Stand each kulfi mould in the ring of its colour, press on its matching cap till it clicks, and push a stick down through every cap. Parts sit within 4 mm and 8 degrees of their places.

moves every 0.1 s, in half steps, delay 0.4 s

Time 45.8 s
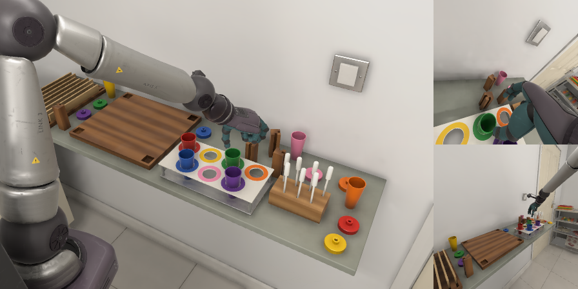C539 R519654445501598518595493531066t515506625i524587625m506587625r490540562l478539556e429558388

R635490453490498499500r500500502
R635490453490498501500
R635490453490498501500
R635492453490498501500
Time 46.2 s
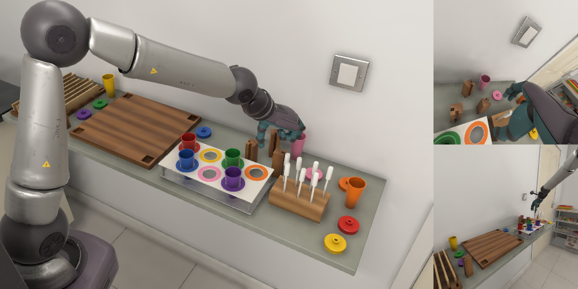C539 R541650438500599512595496532066t515506625i524587625m506587625r490540565l478539558e441560388

R633502455490498499500
R627520456492498499500
R606552462494498499500
R579578470
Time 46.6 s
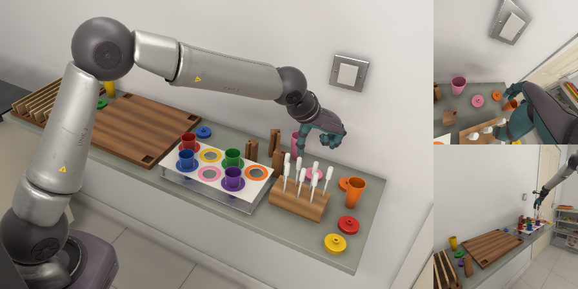C539 R564648430499600505594499534066t515506625i524587625m506587625r490540566l479539559e457567390

R546584480498500498500e552558507
R521574490
R506546497
hold
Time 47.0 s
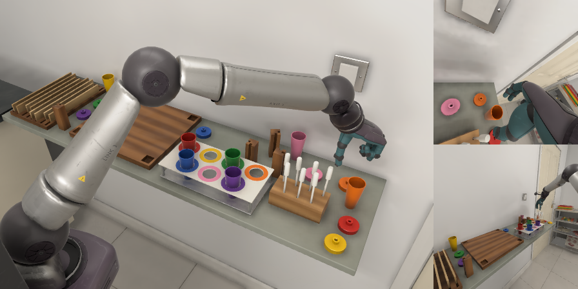C539 R585653423499600500594501535066t515506625i524587625m506587625r490540566l479539559e474580391

hold
hold
hold
hold
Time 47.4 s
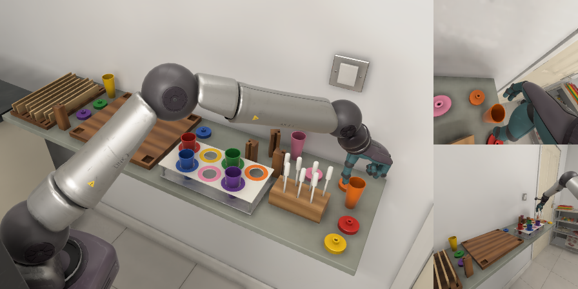C539 R589665421499600500594501535066t515506625i524587625m506587625r490540566l479539559e481587391

hold
hold
R496496500
hold
hold
R496498498
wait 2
R496514500t500504500i500495500m500495500
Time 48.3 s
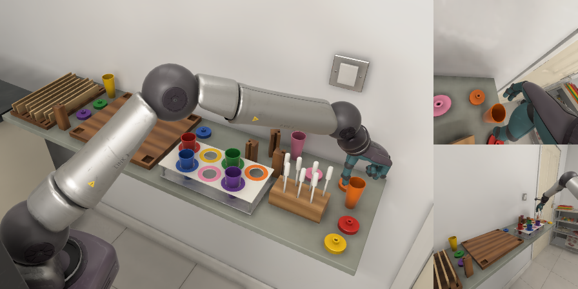C539 R589665421500600500594500535066t515506625i524587625m506587625r490540566l479539559e481588392

R496528500500498500500
R496534500t500504500i500495500m500495500
R496528498t500504500i500495500m500495500
R496516498t500504500i500495500m500495500
Rt500504500i500495500m500495500
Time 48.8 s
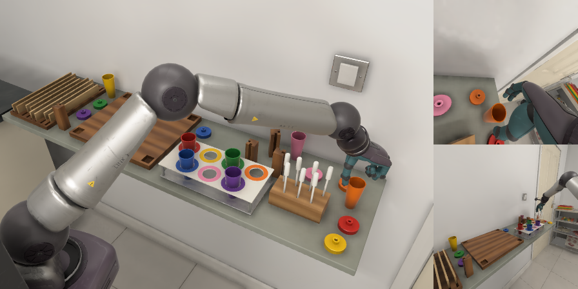C539 R589666421500600500594500535062t515508625i524585625m506585626r490540566l479539559e481588392

Rt500504500i500495500m500495500
R498500498t500504500i500495500m500495500
Rt500504500i500495500m500495500
R498494498t500504500i500495500m500494500
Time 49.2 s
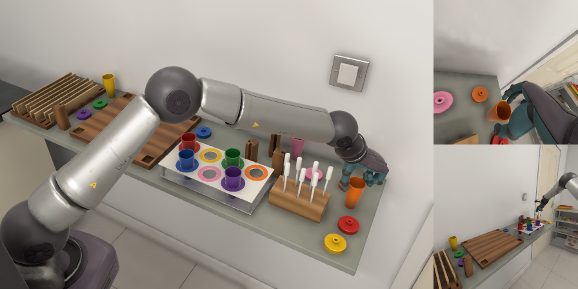C539 R589671421500600500593500536051t515513625i524578625m506579626r490540566l479539559e482589392

R498476500t500505500i500495500m500494500
R498452500t500500499i500499500m500494500
R498418500t500503499i500499499m500499499
R496390498t500509499i499497499m500498498r500500498l500500499
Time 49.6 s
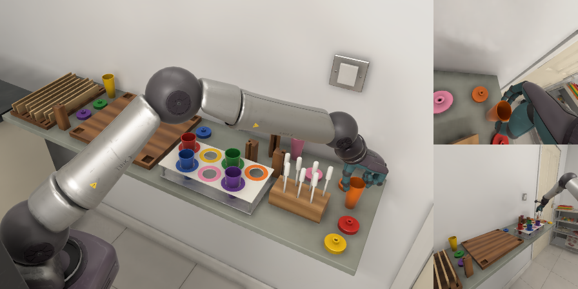C539 R589671421500600500593500536040t515517625i524572625m506572626r490540566l479539559e483589392

R494372499t501512499i499496499m500497498r500500497l500500497
R486366501t501510499r500500497l501500497
R465372509i500495499r500500497
R440384514t500508499r500500497l501501498
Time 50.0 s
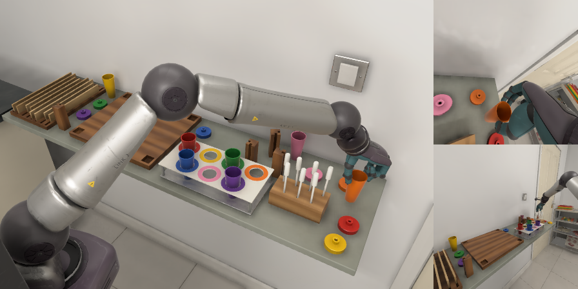C539 R589665422500600500593501536038t515517624i524570625m506569626r490540566l479539559e481587391

R409412523r500500497l500500498
R387442527
R372468533500500500500r500500497l500500498
R368482533
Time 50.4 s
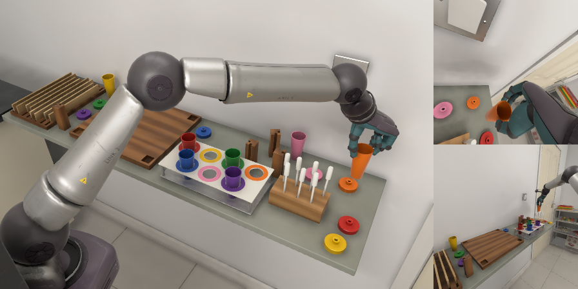C539 R586642422500600500593500536036t515519624i524570625m506570625r490540562l479539556e476581390

R364490535
R364494535r500501498l500501498
R364498535
R368506533
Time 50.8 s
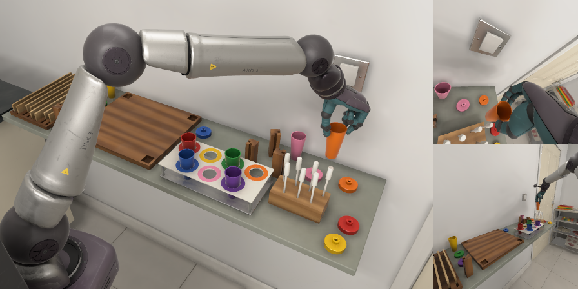C539 R568632427500600500594500535036t515519624i524570625m506570625r490540559l479540554e461570390

R378530530r499501499l500501499
R393560525
R424590519
R453606509r500502499
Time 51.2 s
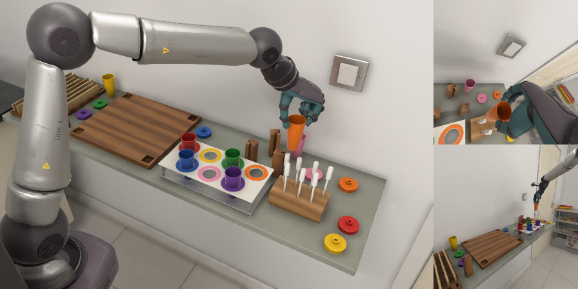C539 R545632434500600500594500535036t515519624i524570625m506570625r490541557l478541552e443561387

R480598504
R492578499
R498548498
hold
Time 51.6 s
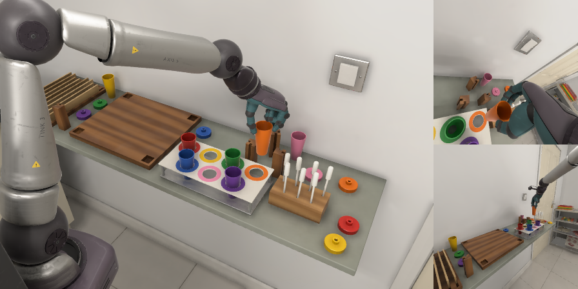C539 R529642438500600500594500535036t515519624i524570625m506570625r490541556l478541551e432557385

R498506498
hold
hold
hold
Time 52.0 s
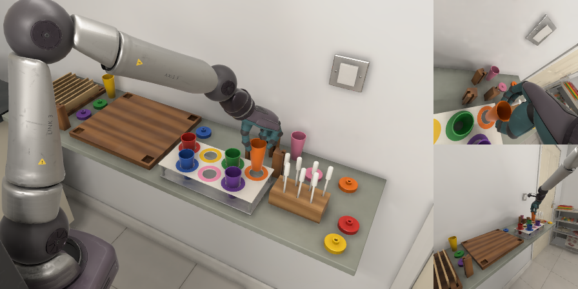C539 R527655438500600500594500535036t515519624i524570625m506570625r490543556l478541551e434559389

hold
R500498498
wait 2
R502520498
R504542498502500502500
R502564496
R502570496
R500562498
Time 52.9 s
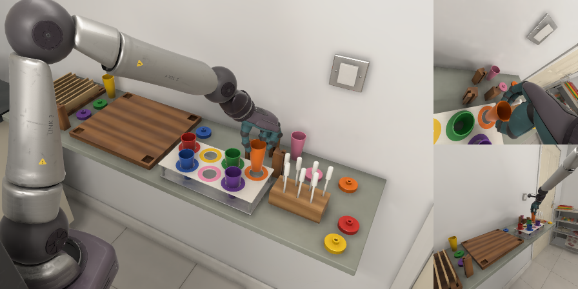C539 R527655439500600500594500535036t515519624i524570625m506570625r490543556l478541551e435559390

R498546498
R498526498
hold
hold
